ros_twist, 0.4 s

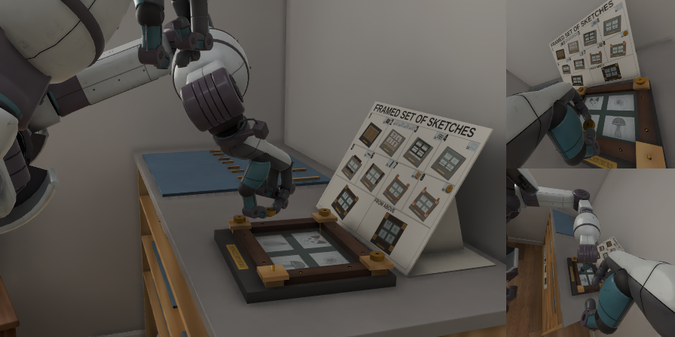R 342 -444 384, 0 0 -100, 71 71 0, 16, tips 24 32 133, 26 84 135, 8 55 93. L 562 -239 104, 1 1 -100, -89 -46 -1, 9, tips 24 -36 133, 26 -76 135, 9 -55 79. Base. Camera 167 -1109 427, 38 89 -24, 92 -39 0

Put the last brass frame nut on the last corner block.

right_twist: {linear: {x: 0.000, y: 0.000, z: 0.000}, angular: {x: 0.00, y: 0.00, z: 0.00}}
right_gripper: {position: 0.016}
right_thumb: {thumb_x: 0.000, thumb_y: 0.000, thumb_z: 0.000}
right_index: {index_x: 0.000, index_y: 0.000, index_z: 0.000}
right_middle: {middle_x: 0.000, middle_y: 0.000, middle_z: 0.000}
left_twist: {linear: {x: -0.079, y: -0.202, z: -0.044}, angular: {x: -0.02, y: 0.00, z: 1.16}}
left_gripper: {position: 0.000}
left_thumb: {thumb_x: 0.000, thumb_y: 0.000, thumb_z: 0.000}
left_index: {index_x: 0.000, index_y: 0.000, index_z: 0.000}
left_middle: {middle_x: 0.000, middle_y: 0.000, middle_z: 0.000}
cmd_vel: {linear: {x: 0.000, y: 0.000}, angular: {z: 0.000}}
